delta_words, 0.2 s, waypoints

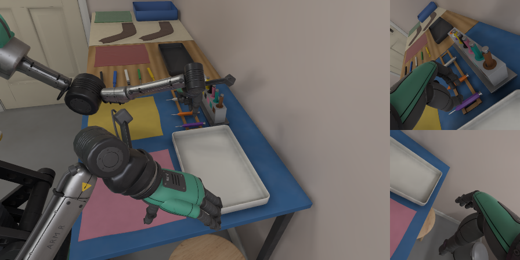R -6 419 254, 0 100 0, 98 0 17, 96, tips 15 -12 123, 21 106 124, 4 106 125, -13 107 122, -28 104 102. L 21 503 704, 3 100 7, 15 6 -99, 18, tips 15 -30 125, 24 -64 125, 7 -63 125, -10 -40 66, -21 -39 60. Base. Camera 1349, 3 64 76, 100 -5 0

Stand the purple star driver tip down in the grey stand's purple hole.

R right 0 tipaway 0t500500500 L left 3 down 10 near 16 ccw 1 tipleft 8 open 1t499499500m499499500r500500500l500499499 B500500500
